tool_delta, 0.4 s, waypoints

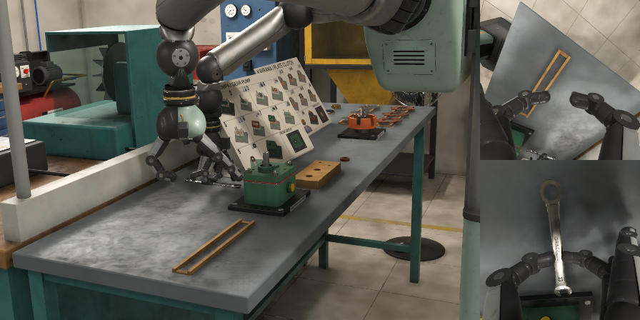R -93 489 1653, 0 100 0, 46 0 89, 7, tips 0 -15 130, 23 86 142, 0 9 131, -23 79 145. L -118 331 1140, -1 100 0, -100 -1 -6, 24, tips 0 22 129, 23 -102 129, 0 -20 130, -23 -101 131. Base. Camera 511, -1 25 97, 100 4 0

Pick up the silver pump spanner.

R491483431500501489493t500507496i500503498m500490494r500501500 L500500500500500500501t500500500i500501501m500500500r500497497 B500500500
